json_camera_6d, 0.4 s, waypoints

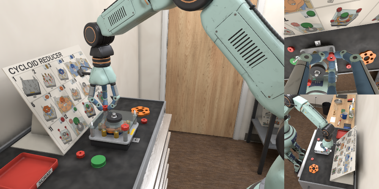R -133 41 781, 1 93 37, 79 -23 57, 18, tips 0 -17 145, 14 9 145, -15 9 145. Base. Camera 1380, 0 -93 -37
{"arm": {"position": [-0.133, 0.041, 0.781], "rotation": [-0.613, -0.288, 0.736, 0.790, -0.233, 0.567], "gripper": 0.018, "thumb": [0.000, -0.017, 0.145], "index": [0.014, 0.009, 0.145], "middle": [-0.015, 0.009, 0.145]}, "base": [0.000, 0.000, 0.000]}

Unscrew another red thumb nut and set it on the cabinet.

{"arm": {"position": [-0.132, 0.040, 0.781], "rotation": [-0.999, -0.001, 0.033, 0.031, -0.371, 0.928], "gripper": 0.003, "thumb": [0.000, 0.005, 0.132], "index": [-0.013, -0.008, 0.124], "middle": [0.012, -0.007, 0.124]}, "base": [0.000, 0.000, 0.000]}
